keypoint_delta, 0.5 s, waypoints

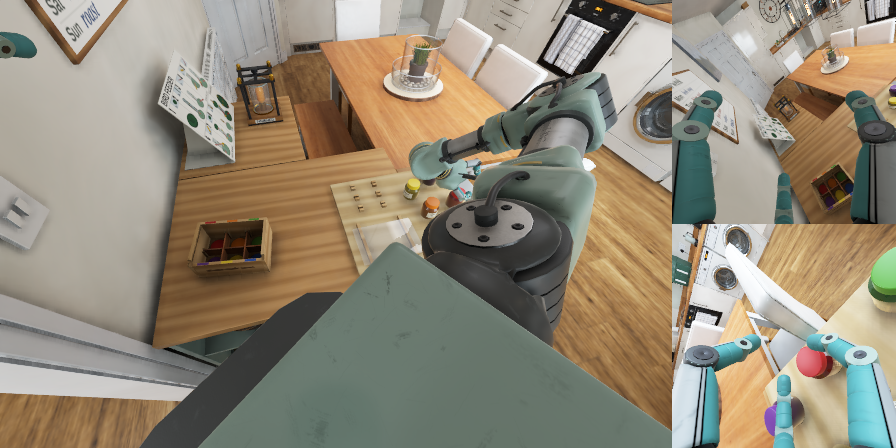R 406 567 573, 76 59 28, -55 81 -21, 60, tips 0 -38 146, 33 19 147, -32 19 146. L -234 23 271, 10 25 96, 99 6 -12, 142, tips 0 82 147, 71 -41 147, -71 -41 147. Base. Head -47 54. Camera 683, 0 81 59, 100 0 0

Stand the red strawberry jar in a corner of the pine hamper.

R499531499497502499502495502t500502500i498499500m501499500 L500500500 B500500500 E501500
